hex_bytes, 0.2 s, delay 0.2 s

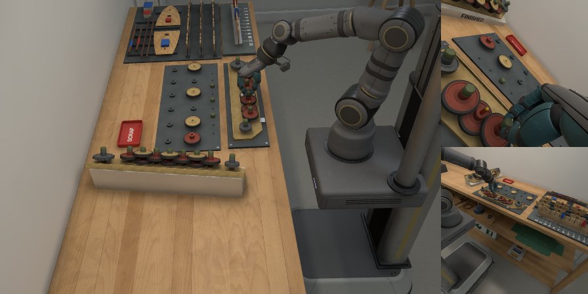R 59 789 1099, 0 100 0, -100 0 -3, 3, tips 13 30 104, 19 50 106, 5 42 103. Base. Camera 1673, -2 68 73, 100 4 0

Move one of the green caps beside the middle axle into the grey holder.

7FD8047FC800800800FFF800800800800800800800800800800800800
